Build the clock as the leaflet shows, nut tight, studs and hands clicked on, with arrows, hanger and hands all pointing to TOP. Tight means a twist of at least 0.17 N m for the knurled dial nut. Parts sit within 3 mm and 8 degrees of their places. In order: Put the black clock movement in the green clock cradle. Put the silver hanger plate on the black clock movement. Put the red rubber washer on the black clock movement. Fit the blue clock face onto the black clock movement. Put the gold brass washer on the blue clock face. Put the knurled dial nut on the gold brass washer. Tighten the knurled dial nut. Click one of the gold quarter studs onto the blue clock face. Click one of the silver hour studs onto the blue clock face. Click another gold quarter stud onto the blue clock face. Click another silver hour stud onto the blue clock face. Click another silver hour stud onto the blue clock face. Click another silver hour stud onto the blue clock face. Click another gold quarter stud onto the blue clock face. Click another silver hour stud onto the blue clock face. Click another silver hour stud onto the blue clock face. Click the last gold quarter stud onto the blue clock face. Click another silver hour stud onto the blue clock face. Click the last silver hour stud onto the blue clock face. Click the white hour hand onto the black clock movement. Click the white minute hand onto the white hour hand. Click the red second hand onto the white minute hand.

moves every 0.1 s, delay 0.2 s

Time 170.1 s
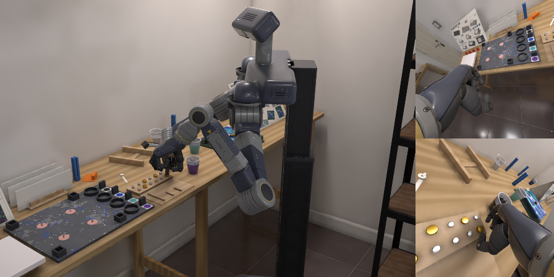C521 R455727724500600500492500600017t517525607i517570607m506544574r490540566l478539560e516631666 L467666596500600500599500488015t517474607i517432608m506456574r490460566l479461560e537674571

R501506501
R501501500500500500500
hold
hold
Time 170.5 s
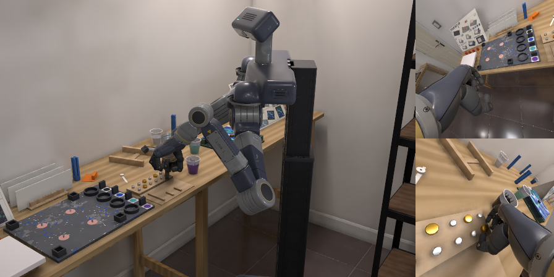C521 R455731724500600500492500600017t517525607i517570607m506544574r490540566l478539560e515635667 L467666596500600500599500488015t517474607i517432608m506456574r490460566l479461560e537674571

R501500501t500504500i500496500
Rt500505500i500495500
hold
Ri500495500
Rt500501500i500495500
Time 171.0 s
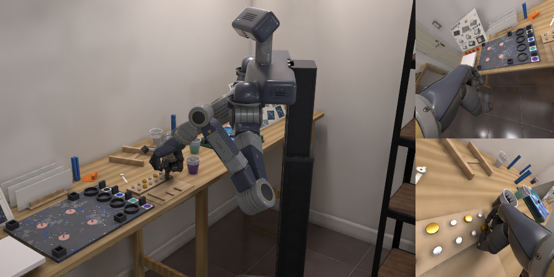C521 R455731724500600500492500600013t517528607i517567608m506544574r490540566l478539560e515635667 L467666596500600500599500488015t517474607i517432608m506456574r490460566l479461560e537674571

Rt500501500i500495500
Rt500503500i500495500
Rt500500499i500499500
Rt501501498i501498498l501500499
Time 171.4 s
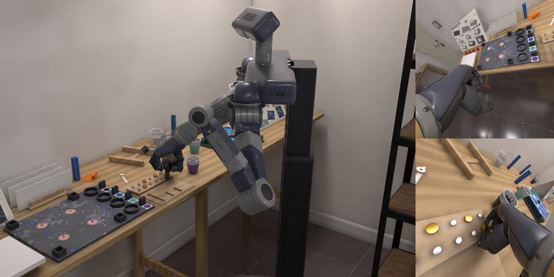C521 R455731724500600500492500600008t517530607i518561608m506543574r490540566l478539560e515635667 L467666596500600500599500488015t517474607i517432608m506456574r490460566l479461560e537674571

Rt501504498i501496497m500500497r500500497l501500497
Rt501506498i501495497e504506499
Rm500500497r500500497l501500497e509515498
Rt500505498i501493498m500500497r500500497l501501497e517526497
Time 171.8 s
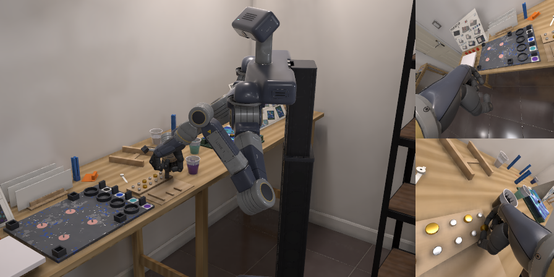C521 R455731724500600500492500600006t518531606i518560607m506544572r490540564l479539558e515635667 L467666596500600500599500488015t517474607i517432608m506456574r490460566l479461560e537674571

Rm500500497e519533499
Ri501493497m500500497r500500497l500500498e519535502
Rm500500497r500501497l500500498e518536505
R501500501500500500500e517538509
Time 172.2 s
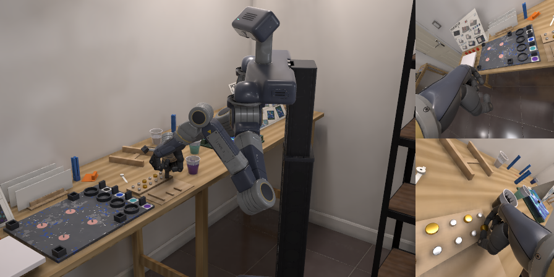C521 R455731724500600500492500600006t518532606i518561608m506544568r490540561l479540554e521646666 L467666596500600500599500488015t517474607i517432608m506456574r490460566l479461560e537674571

Rm500500497r500501498l500501498e516538512
Re514537515
R500499501e512536519
Rm500501498r500501499l500501499e510536523
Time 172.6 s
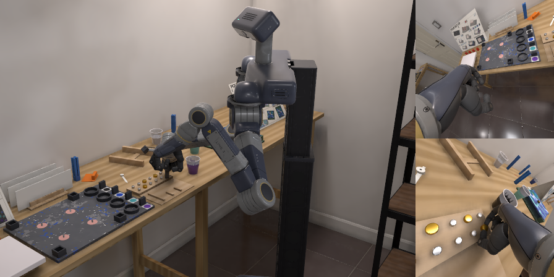C521 R455731724500600500492500600006t518532606i518561608m506544565r490541558l479540552e530662670 L467666596500600500599500488015t517474607i517432608m506456574r490460566l479461560e537674571

R501500501e508534525
Re506532527
R501498501r500501499e503524523
R501496501e500511510
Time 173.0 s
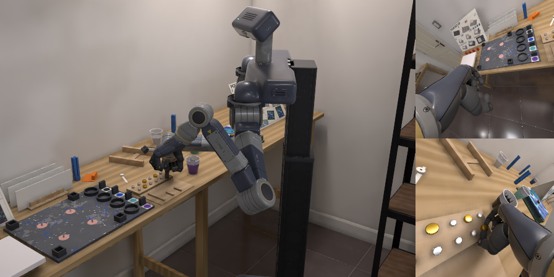C521 R455731724500600500492500600006t518532606i518561608m506545563r490541557l478541551e535678679 L467666596500600500599500488015t517474607i517432608m506456574r490460566l479461560e537674571

R501489501e498500499
R501478500e496493494
R502465503500501500500e495490491
R505454511500502500500
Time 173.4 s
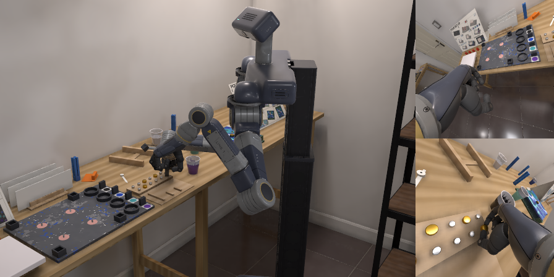C521 R455728724500600500492500600006t518532606i518561608m506545563r490542556l478541551e535684685 L467666596500600500599500488015t517474607i517432608m506456574r490460566l479461560e537674571

R511453522500502500500
R519464537500502500500
R525478549500502500500
R528492555500502500500
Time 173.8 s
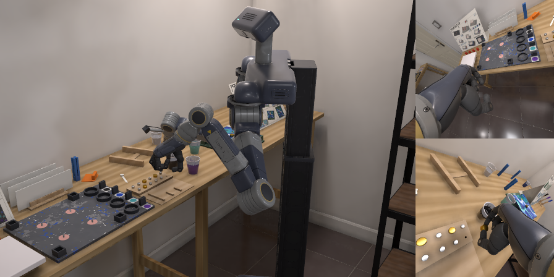C521 R458709730500600500495500600006t518532606i518561608m506545563r490542556l478541551e533680681 L467666596500600501599500488015t517474607i517432608m506456574r490460566l479461560e537674571

R529500556500502500500
R529502555501502500500e495514517
R528502555501502500500e492516522
R528502556500502500500e489517526
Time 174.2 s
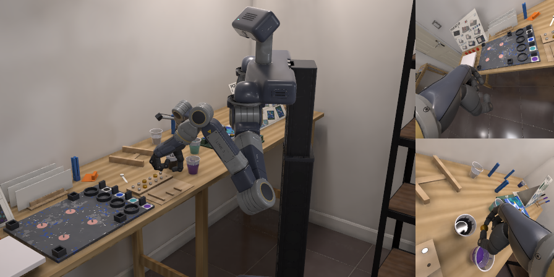C521 R470706754500600499498501600006t518532606i518561608m506545563r490542556l478541551e531683685 L467666597500600500599500488015t517474607i517432608m506456574r490460566l479461560e537674571

R529502556500502500500e486514526
R529503556501503500500
R529503556
R528502555500502500500
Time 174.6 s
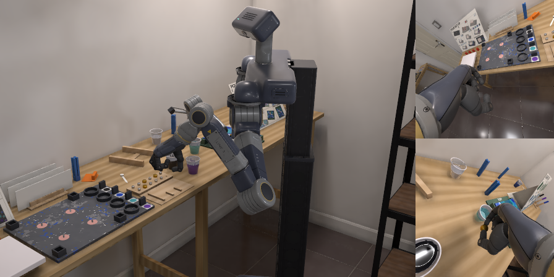C521 R483707779500600500501500600006t518532606i518561608m506545563r490542556l478541551e526690695 L467666596500600500599500488015t517474607i517432608m506456574r490460566l479461560e537674571

R528502555500502500500
R528503556501502501500
R527503554501502501500
R525502550501502500500e484503543
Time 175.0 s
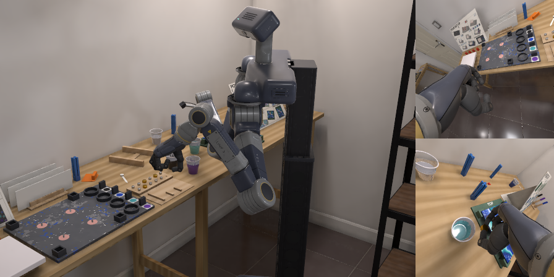C521 R495708803501600499504501600006t518532606i518561608m506545563r490542556l478541551e514692709 L467666596500600500599500488015t517474607i517432608m506456574r490460566l479461560e537674571

R523501548501502500500e502510548
R523502546501502501500e516513549
R523503544e521511546
R520509539500502500500e520508536
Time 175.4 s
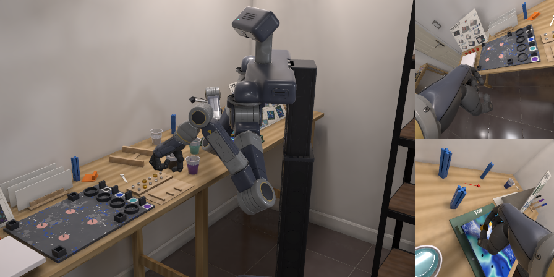C521 R506709825501600500507500600006t518532606i518561608m506545563r490542556l478541551e508694730 L467666596500600501599500488015t517474607i517432608m506456574r490460566l479461560e537674571

R516519532e515505522
R510523522501501501500e511504509
R504522510
R500516502501501500500
